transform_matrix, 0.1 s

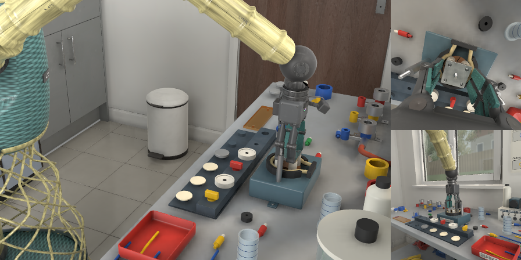R 902 -300 109, 0 0 -100, -41 -91 0, 64. Camera 680 -1482 747, -1 90 -45, 100 2 1
matrix: 0.912 -0.411 0.003 0.902 -0.411 -0.912 0.001 -0.300 0.002 -0.002 -1.000 0.109; gripper: 0.064

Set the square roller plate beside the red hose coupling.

matrix: 0.912 -0.410 0.005 0.901 -0.410 -0.912 0.000 -0.299 0.004 -0.002 -1.000 0.107
